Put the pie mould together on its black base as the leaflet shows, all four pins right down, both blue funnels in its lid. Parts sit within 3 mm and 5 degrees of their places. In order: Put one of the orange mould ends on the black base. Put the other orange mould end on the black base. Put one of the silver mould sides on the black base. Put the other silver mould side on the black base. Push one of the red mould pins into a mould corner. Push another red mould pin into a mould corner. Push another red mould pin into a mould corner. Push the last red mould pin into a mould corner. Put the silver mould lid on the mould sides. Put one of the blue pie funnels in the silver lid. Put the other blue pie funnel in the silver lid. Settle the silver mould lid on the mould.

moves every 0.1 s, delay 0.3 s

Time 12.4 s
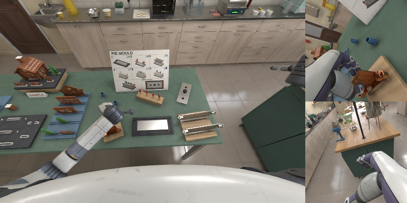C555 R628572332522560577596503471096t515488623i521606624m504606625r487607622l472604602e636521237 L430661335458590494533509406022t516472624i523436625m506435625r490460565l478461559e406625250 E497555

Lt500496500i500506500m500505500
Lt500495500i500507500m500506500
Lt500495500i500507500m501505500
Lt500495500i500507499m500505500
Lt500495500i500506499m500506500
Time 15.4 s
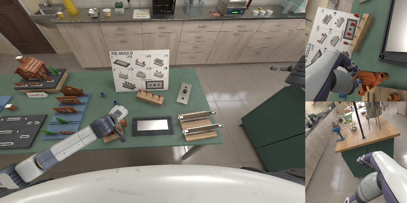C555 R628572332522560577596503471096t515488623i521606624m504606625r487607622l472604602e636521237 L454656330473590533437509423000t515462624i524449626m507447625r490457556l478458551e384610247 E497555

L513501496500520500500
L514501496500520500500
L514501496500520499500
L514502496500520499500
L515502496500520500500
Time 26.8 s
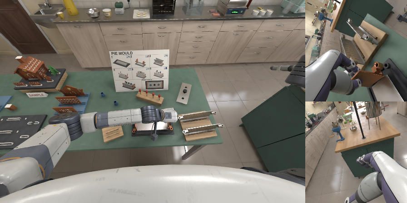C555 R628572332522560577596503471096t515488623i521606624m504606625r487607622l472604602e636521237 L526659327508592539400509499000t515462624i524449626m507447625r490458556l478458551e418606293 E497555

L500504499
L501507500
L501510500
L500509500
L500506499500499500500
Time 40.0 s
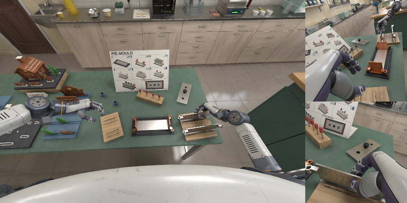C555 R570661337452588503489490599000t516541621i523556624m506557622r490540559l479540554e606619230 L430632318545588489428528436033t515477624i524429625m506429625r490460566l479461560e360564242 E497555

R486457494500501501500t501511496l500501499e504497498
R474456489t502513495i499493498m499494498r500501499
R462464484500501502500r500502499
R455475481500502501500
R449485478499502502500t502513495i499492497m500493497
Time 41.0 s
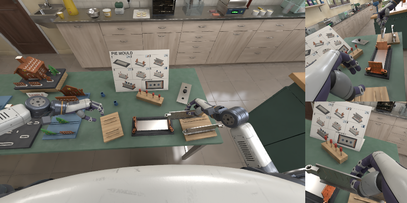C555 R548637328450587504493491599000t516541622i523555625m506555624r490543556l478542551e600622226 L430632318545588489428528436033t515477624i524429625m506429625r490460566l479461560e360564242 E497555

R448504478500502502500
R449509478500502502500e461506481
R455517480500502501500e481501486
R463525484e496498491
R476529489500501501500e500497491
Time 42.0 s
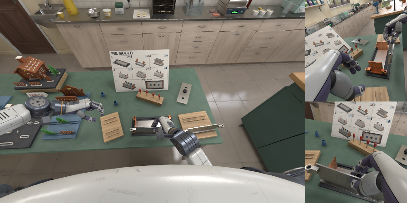C555 R502649308446584508500491600000t516541623i523555625m506555624r490543556l478542551e573630212 L430632318545588489428528436033t515477624i524429625m506429625r490460566l479461560e360564242 E497555

hold
R500498506499500499500e501503509
R500498511499500498500e502505517
R500499514e504505521
R500501513500501499500e506504519
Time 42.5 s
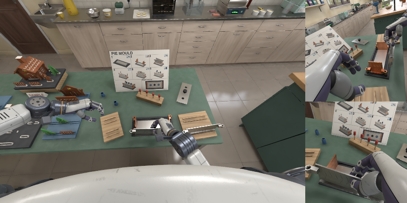C555 R501651308446584508500491600000t516541623i524554625m506555624r490543556l478542551e573630212 L430632318545588489428528436033t515477624i524429625m506429625r490460566l479461560e360564242 E497555

R500502512
R500504509
R500506505
R501507502
R503506501
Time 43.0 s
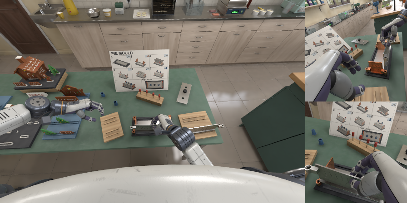C555 R501651314448585508501492600000t516541623i524554625m506555624r490543556l478542551e574632220 L430632318545588489428528436033t515477624i524429625m506429625r490460566l479461560e360564242 E497555

R505505501
R505503501
R503503500
R501504500500500499500
R499506500500500498500t503516493
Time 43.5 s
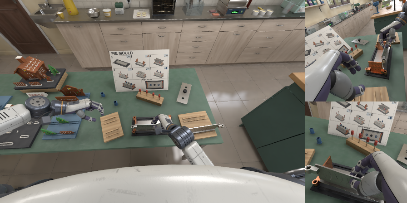C555 R502655316448585508501492600000t516541623i524554625m506555624r490543556l478542551e575632221 L430632318545588489428528436033t515477624i524429625m506429625r490460566l479461560e360564242 E497555

R497508500500500497500
R496509501500500496500
R496509501500500496500
R497510500500500497500
R498508500
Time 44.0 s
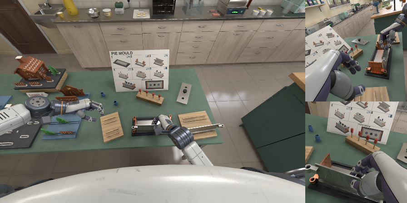C555 R503657316450586508501492600000t517541623i524554625m506555624r490543556l478542551e575632221 L430632318545588489428528436033t515477624i524429625m506429625r490460566l479461560e360564242 E497555

R500507500500500499500
hold
hold
hold
R500501500t501508497i499495498m500496498
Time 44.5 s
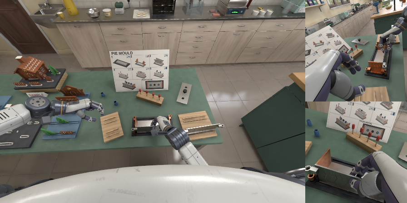C555 R501663316454588508500492600000t517541623i524554625m506555624r490543556l478542551e572632221 L430632318545588489428528436033t515477624i524429625m506429625r490460566l479461560e360564242 E497555

Rt501500500i500499500m500499500
Rt500498500i500502500m500502500
Rt500496500i500505500m500504500
Rt499489500i500512500m500511500r500499502l500499501
Rt499485501i500514500m500513501r500496504l501498505
Rt499489501r500499505l500499503
Rt499494501r500499503l501499505
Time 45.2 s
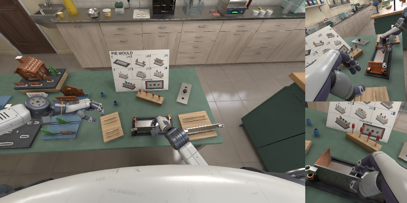C555 R501663317454589508500492600004t517538623i524557625m506557624r490543556l478542551e572632221 L430632318545588489428528436033t515477624i524429625m506429625r490460566l479461560e360564242 E497555

Rr500501504l500499504
hold
R500496500r500500503l500499502
R500489500r500500502
R501479500l501500501
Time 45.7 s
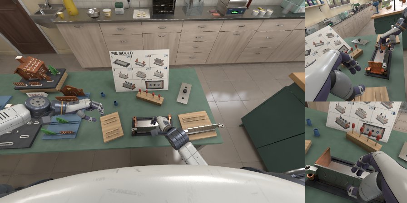C555 R501663317454589508500492600031t516524624i524570625m506570625r490541561l478540556e572632221 L430632318545588489428528436033t515477624i524429625m506429625r490460566l479461560e360564242 E497555

R503470500r500499501
R515469500501499496500r500499501
R533475499501498490500
R546485499501498486500
R550491499501498484500e536490508
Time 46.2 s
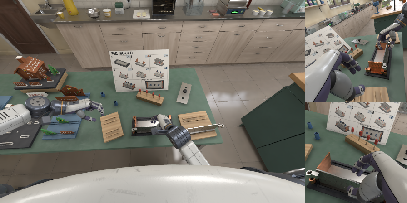C555 R502656316454589508501492600032t515523624i524571625m506570625r490541565l479539559e572633222 L430632318545588489428528436033t515477624i524429625m506429625r490460566l479461560e360564242 E497555

R549495499501497482500e536488508
R545497499501497481500e532488506
R542498499501497481500e528488504
R541499499502498481500e527487502
R542499499502498482500e528485500
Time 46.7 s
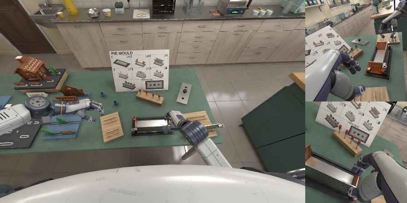C555 R523648316476597508495490599032t515523624i524571625m506570625r490540566l479539559e587629226 L430632318545588489428528436033t515477624i524429625m506429625r490460566l479461560e360564242 E497555

R543500499502498482500
R545500499502497482500
R546501498503497482500
R546503498503498483500
R543506498502498485500
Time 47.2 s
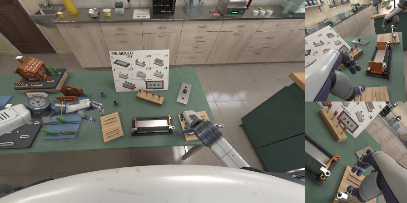C555 R546648316507599511487490599032t515523624i524571625m506570625r490540566l479539559e601622226 L430632318545588489428529436033t515477624i524429625m506429625r490460566l479461560e360564242 E497555

R536508499501498488500
R526511500501499493500
R514510500501500496500
hold
hold
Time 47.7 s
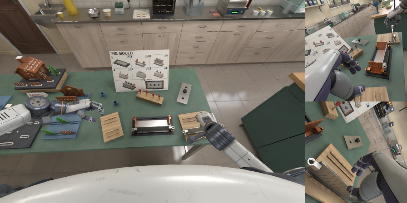C555 R569649315533593516480491598032t515523624i524571625m506570625r490540566l479539559e614610222 L430632318545588489428529436033t515477624i524429625m506429625r490460566l479461560e360564242 E497555

hold
R500500500
R500502500t500505500i500496500m500495500
R500508500
R500515500t499505500i500496500m500495500
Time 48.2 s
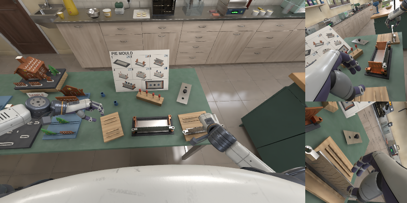C555 R573652315536592517480490597032t515523624i524571625m506570625r490540566l479539559e615609220 L430632318545588489428528436033t515477624i524429625m506429625r490460566l479461560e360564242 E497555

R500519500t499504500i500496500m500495500
R500519500t500504500i500496500m500495500e497503497
R500515499t500504500i500496500m500495500e498502498
R500511500t500504500i500496500m500495500e499501498
Rt500504500i500496500m500495500
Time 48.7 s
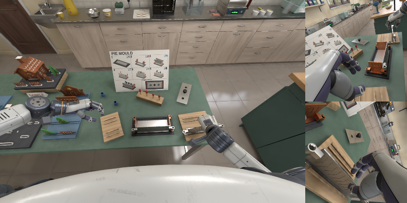C555 R573657315536592516480490598020t515529624i524566625m506564625r490540566l479539559e614610219 L430632318545588489428528436033t515477624i524429625m506429625r490460566l479461560e360564242 E497555

R500502500t500504500i500495500m500495500
Rt500505500i500495500m500495500
Rt500505500i500495500m500500499
Rt500505500i500495500
Rt500499500i500495500
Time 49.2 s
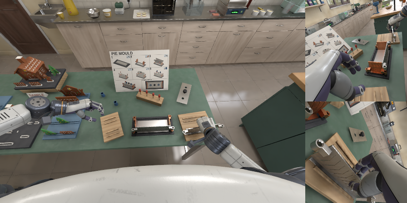C555 R573662315536592517480490597008t515535624i524560625m506557626r490540566l479539559e613611219 L430632318545588489428528436033t515477624i524429625m506429625r490460566l479461560e360564242 E497555

Rt500504498i499498499m500496499
Rt501512495i498495497m500493498r500500498l500500498
Rt502520492i497492496m500491496r500500497
R500498500t502520492m499491496r500500497l501500497
R500491500r500500497
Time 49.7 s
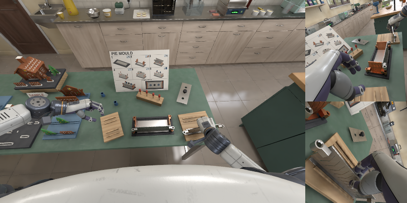C555 R573662315536592516480490598002t515538625i525554626m506555625r490540566l479539559e613611219 L430632318545588489428528436033t515477624i524429625m506429625r490460566l479461560e360564242 E497555

R499482501501499500500t502518493r500500497l501501497
R494475502501495500500i498491496m500491495r500500497
R489472503500490501500r500500497l500500498
R485476505500485501500r500501497l500500498
R482482506500482501500
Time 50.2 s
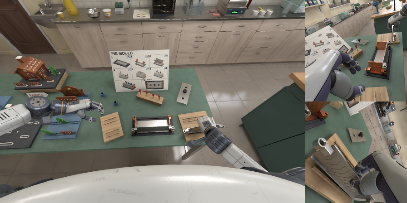C555 R573659315536592517480490597000t515540624i523555625m505554625r490540561l479539556e614610219 L430632318545588489428528436033t515477624i524429625m506429625r490460566l479461560e360564242 E497555

R481488506500480500500
R481490506500480500500r499501498l500501498
R482492506500480501500
R483493506499481501500
R484494506499480501500t501518493r500502499l500501499
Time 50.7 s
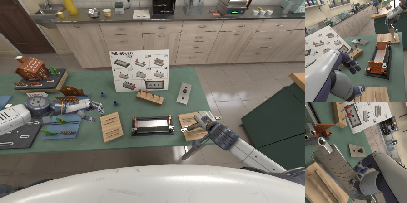C555 R565649317530592525456490589000t515540624i523554625m506553625r490541558l479540553e622603226 L430632318545588489428528436033t515477624i524429625m506429625r490460566l479461560e360564242 E497555

R484494506500480501500
R484495506500480501500
R485496505499481500500
R485496505499481500500
R485496505500481501500
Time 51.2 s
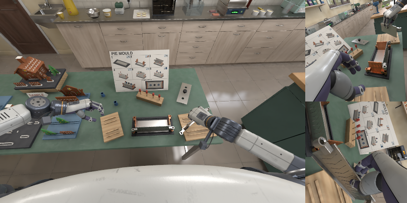C555 R556645321519592534428490568000t515540624i523554625m506553625r490543555l478542551e629594237 L430632318545588489428528436033t515477624i524429625m506429625r490460566l479461560e360564242 E497555

R486497506500480501500
R486497506499480501500
R486497506499480500500
R486497505499480500500
R486497505500480500500
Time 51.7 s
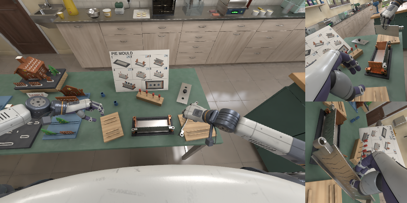C555 R548644324507592538409490541000t515540624i523554625m506553625r490543555l478542550e632587249 L430632318545588489428528436033t515477624i524429625m506429625r490460566l479461560e360564242 E497555

R486496505500481501500
R486496505499481501500
R487497505499480500500
R486497505499480500500
R486497506500480500500
